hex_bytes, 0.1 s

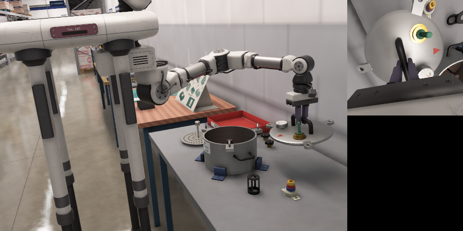R 467 442 1240, 0 100 0, -96 0 -28, 16. Base. Camera 660, -3 29 96, 100 9 0

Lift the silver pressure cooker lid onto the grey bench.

85879A8F4800800800FFF800800800
